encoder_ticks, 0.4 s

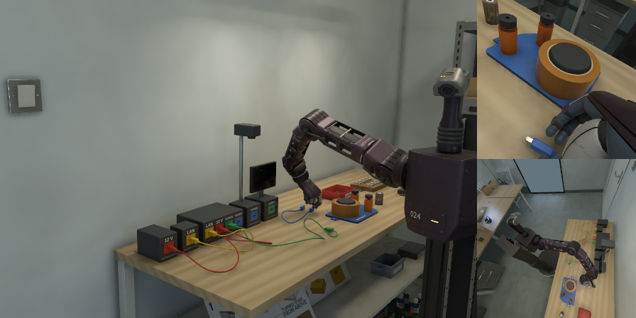R joints -34 119 -79 75 0 56 -18, 0 -635 37, -18 -36 -91, -47 85 -24, 20, tips 13 23 104, 20 56 105, 5 56 105, -8 34 55, -18 33 50. Torso joints 572. Base. Camera 1142 790 574, -48 -85 -20, -87 49 1
1659,3402,1144,2904,2047,2684,1841,20,13,23,104,20,56,105,5,56,105,-8,34,55,-18,33,50,572,0,0,2048

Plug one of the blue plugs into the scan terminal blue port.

1643,3367,1171,2883,2037,2672,1859,20,13,23,104,20,56,105,5,56,105,-8,34,55,-18,33,50,572,0,0,2048
